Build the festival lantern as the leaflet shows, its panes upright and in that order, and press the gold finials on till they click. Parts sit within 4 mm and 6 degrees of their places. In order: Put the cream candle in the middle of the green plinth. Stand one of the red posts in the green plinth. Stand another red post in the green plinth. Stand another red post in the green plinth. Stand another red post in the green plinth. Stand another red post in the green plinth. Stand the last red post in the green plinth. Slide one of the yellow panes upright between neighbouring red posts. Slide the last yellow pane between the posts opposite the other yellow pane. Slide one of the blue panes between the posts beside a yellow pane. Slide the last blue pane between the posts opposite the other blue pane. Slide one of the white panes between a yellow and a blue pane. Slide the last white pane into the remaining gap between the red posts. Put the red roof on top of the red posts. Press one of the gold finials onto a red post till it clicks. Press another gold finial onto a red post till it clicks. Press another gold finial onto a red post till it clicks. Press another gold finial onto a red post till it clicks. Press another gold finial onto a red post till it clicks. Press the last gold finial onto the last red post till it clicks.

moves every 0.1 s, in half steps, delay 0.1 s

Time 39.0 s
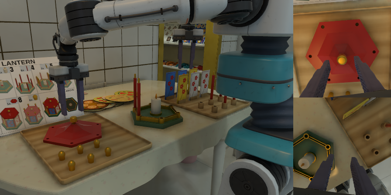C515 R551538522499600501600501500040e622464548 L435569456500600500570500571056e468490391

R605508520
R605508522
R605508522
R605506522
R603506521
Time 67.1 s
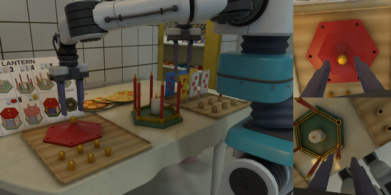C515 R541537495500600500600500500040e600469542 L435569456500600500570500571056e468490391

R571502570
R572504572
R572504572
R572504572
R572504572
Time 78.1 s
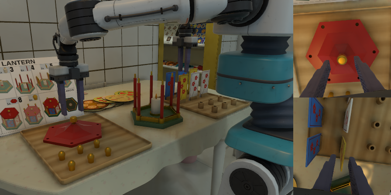C515 R552547554500600500565499424030e626475549 L435569456500600500570500571056e468490391

hold
R498522501
R498548501
R500572500
R498584501
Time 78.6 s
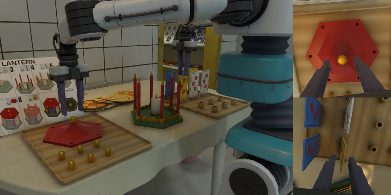C515 R551554554501600500565500424030e626477549 L435569456500600500570500571056e468490391

R500586500e493526498
R500576500e495524498
R500556500
R500536500
R499518498
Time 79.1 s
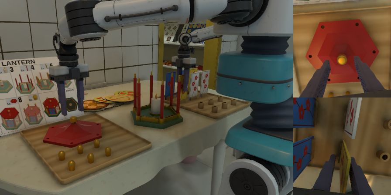C515 R552574554501600500565499424030e623485549 L435569456500600500570500571056e468490391

hold
hold
R501498502500500500470
hold
hold
hold
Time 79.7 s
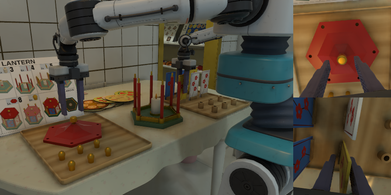C515 R552575554501600500565499424022e623486548 L435569456500600500570500571056e468490391

hold
hold
R499496498
R499472498
R500444500
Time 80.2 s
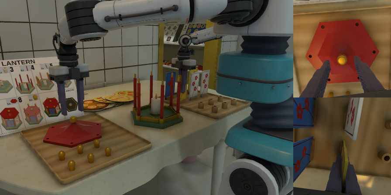C515 R551574554500600500565500424004e623485549 L435569456500600500570500571056e468490391

R500418500
R500400500
R499392496500508500500
R495392491500516500500
R490394482500524500500e489452498
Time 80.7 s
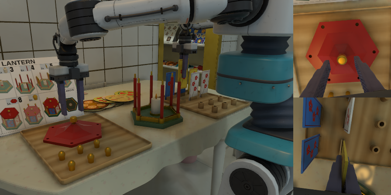C515 R551552554500600500563500423004e626477549 L435569456500600500570500571056e468490391

R482398472499528498500e483452495
R473406459499528498500e472456493
R466414446499528498500
R460426434500528500500
R455440425498528501500
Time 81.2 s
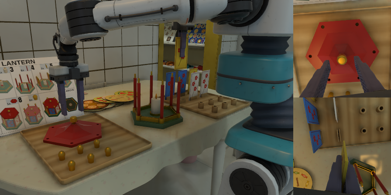C515 R546525545500600500542500409004e620465548 L435569456500600499570500571056e468490391

R450454418498528501500
R446466413500530500500
R445478409500530500500
R444486407500528500500
R442494408500528500500e431476461
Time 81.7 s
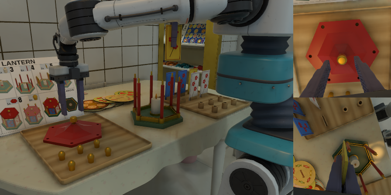C515 R532513521501600500515500401004e603457541 L435569456500600499570500571056e468490391

R442500408499530503500
R444504407499530503500
R445508409501528502500
R445510411500528500500
R447510417498528501500
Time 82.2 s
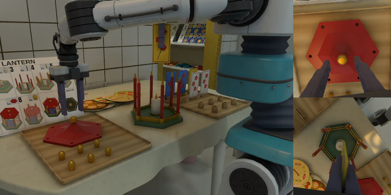C515 R517513496501600500487500401004e583453528 L435569456500600499570500571056e468490391

R458508434499524503500
R471506455501520502500
R486502477501512502500
hold
R500500500
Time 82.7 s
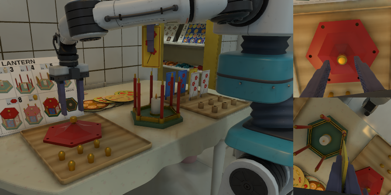C515 R507515480500600500467500405004e572453517 L435569456500600500570500571056e468490391

hold
R500504500 L499500498
R500528500
R500558500
R503586501
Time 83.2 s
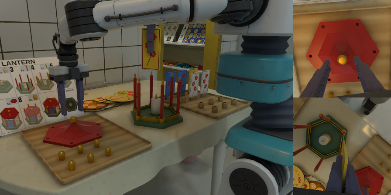C515 R507520480500600500468500405004e572456518 L435569456500600500570500571056e468490391

R500602500
R500608500
R502608499
R502606499
R499600498
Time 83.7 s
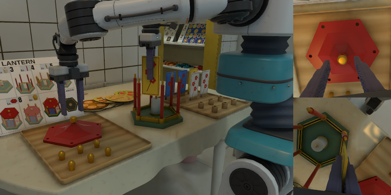C515 R507545480500600500468500405004e570467519 L435569456500600500570500571056e468490391

R500580500
R500556500
R500536500499500504500
R501524497500500506500
R503512497
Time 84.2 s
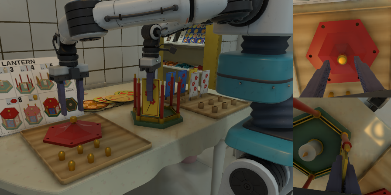C515 R507565480499600500468500405004e569478519 L435569456500600500570500571056e468490391

R505508496
R502510499501500497500
R500514500498500494500
R501514504
R503514508
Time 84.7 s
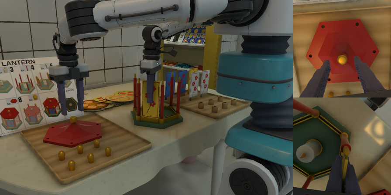C515 R507566479499600500468499405004e568479519 L435569456500600500570500571056e468490391

R502516506
R501518502
hold
hold
hold
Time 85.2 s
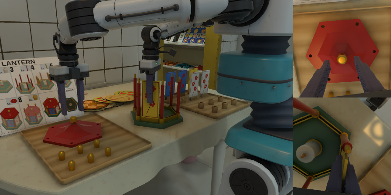C515 R507566479500600499468499405004e568479519 L435569456500600500570500571056e468490391

R501504502
R501488502
R501476502
R502472499
R500482500
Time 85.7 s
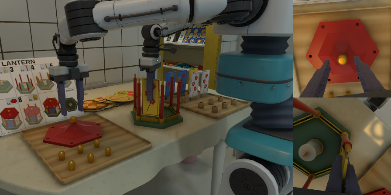C515 R507563480499600499468499405004e569478519 L435569456500600500570500571056e468490391

R500494500
hold
hold
R500504500
R498510501502500499500
R497516499503500501500
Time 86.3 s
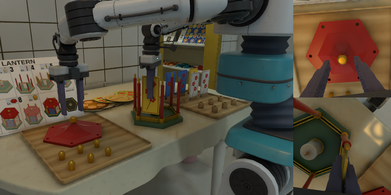C515 R507562480500600499468499405004e569477519 L435569456500600500570500571056e468490391

R499518498502500506500
R503512497
R506506498
R502506499499500496500
R498508501498500494500
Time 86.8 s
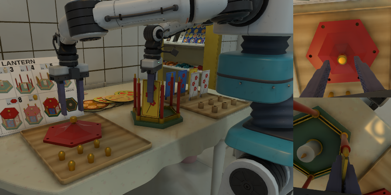C515 R508566479497600501468500405004e569478520 L435569456500600500570500571056e468490391

R499506504
R500504506
R499506504
R497508499
hold
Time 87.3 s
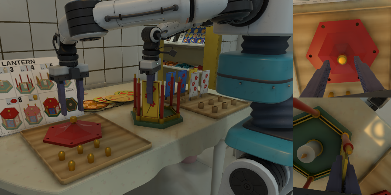C515 R507567480500600499467499405004e568479519 L435569456500600500570500571056e468490391

hold
hold
R500506500
R500514500
R500516500
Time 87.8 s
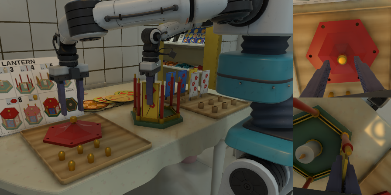C515 R507569480500600500468500405004e568480518 L435569456500600500570500571056e468490391

R500512500
R500506500
R500504500500502500510
R500504500500502500509
hold
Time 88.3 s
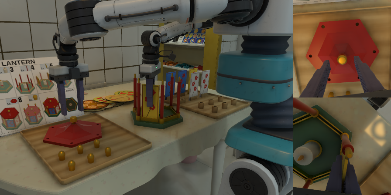C515 R507570480500600500467500406004e568481518 L435569456500600500570500571056e468490391

hold
R500498500
R501486502
R501470502
R500446500
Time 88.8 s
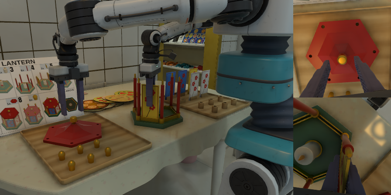C515 R507568480500600500467500406013e568480519 L435569456500600500570500571056e468490391

R499426496
R499412496
R500408500
R501422502
R501444502e503464497
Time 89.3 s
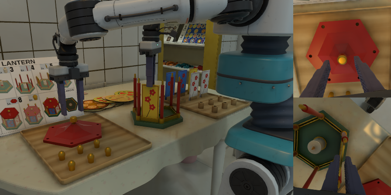C515 R507547480499600500467500406013e570470520 L435569456500600500570500571056e468490391

R500458500
R501466502500498500518
R510474518500492500500
R521478537500488500500
R535486564500482500500
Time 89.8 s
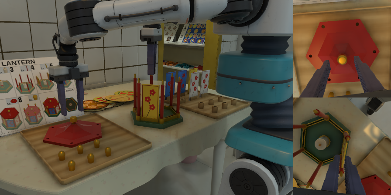C515 R509537482500600500471500404023e572463521 L435569456500600500570500571056e468490391

R546494583499478498500
R552500594499478498500
R553504596500478500500
R552506594500478500500
R552508594499480498500
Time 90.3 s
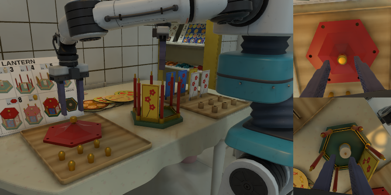C515 R521536506499600500491500400031e588463535 L435569456500600500570500571056e468490391

R554508593501480497500
R554510593502478499500
R552510594500478500500
R552512594499478498500
R553512596501478497500e556508514
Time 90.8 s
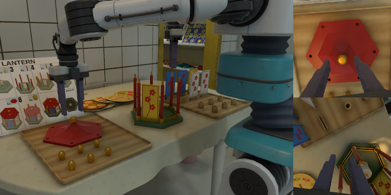C515 R536538532499600499511499401031e608466545 L435569456500600500570500571056e468490390

R553512596502478499500e559504511
R552510594502478499500
R552510594500478500500
R552512594500478500500
R552512594502478499500
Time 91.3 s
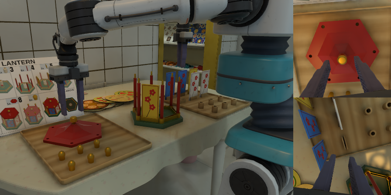C515 R550542559500600499532499405031e623469548 L435569456500600500570500571056e468490390

R552510594502478499500
R552510594502478499500
R552512594502478499500
R552512594502478499500
R551510590500478500500
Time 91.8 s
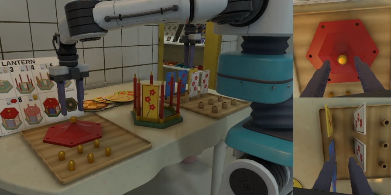C515 R566545588500600499553500415031e630473549 L435569456500600500570500571056e468490390

R547510585500478500500
R537508568502480499500
R525506546504484499500
R511504524
R503500509
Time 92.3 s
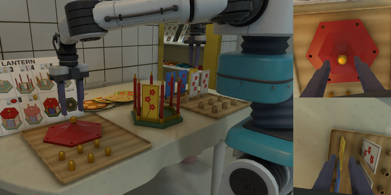C515 R575547603500600499565499424031e626475549 L435569456500600500570500571056e468490390

hold
R500500500500498500500
hold
hold
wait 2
R498522501
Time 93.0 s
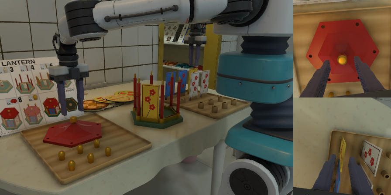C515 R575547604500600500566499425031e626476549 L435569456500600500570500571056e468490391

R498548501500502500500
R500572500
R500584500
R500586500e486532496
R498576501
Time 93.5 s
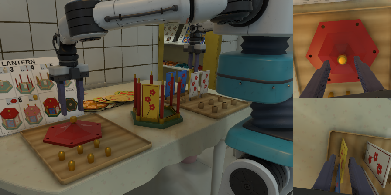C515 R575562604501600499565499424031e624482549 L435569456500600500570500571056e468490391

R498556501
R500536500
R500518500
hold
hold
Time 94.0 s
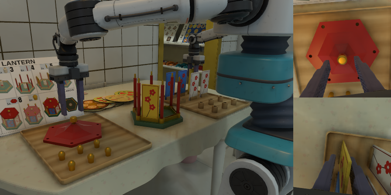C515 R575575604500600499565499424031e620488548 L435569456500600500570500571056e468490391

R500500500500500500470
hold
R500500500
hold
hold
hold
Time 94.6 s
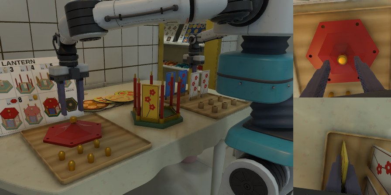C515 R575575604500600500565499424004e620488548 L435569456500600500570500571056e468490391

R502494499
R502472499500500500500
R502444499
R500416500
R500400500
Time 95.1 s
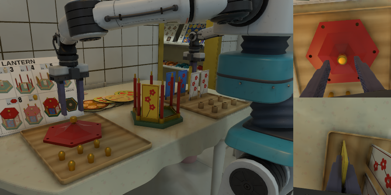C515 R575569604500600500565500424004e623485549 L435569456500600500570500571056e468490391

R499394498500506500500
R499396498500514500500
R497396497500518500500
R495396493498520501500
R492398490497522499500
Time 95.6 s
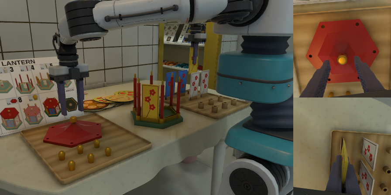C515 R574541604500600500558501419004e627472549 L435569456500600500570500571056e468490391

R488402485499522498500
R483414476500522500500
R481432469500522500500
R473460459500522500500
R464484447500522500500e506484498
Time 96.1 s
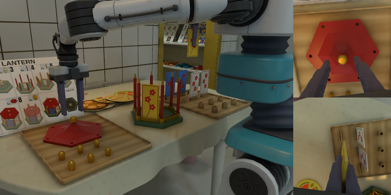C515 R571516598500600500540500408004e625462547 L435569456500600500570500571056e468490391

R455498431499522498500
R446500419498520501500
R444502414498520501500
R444502414498522501500
R442500412498522501500
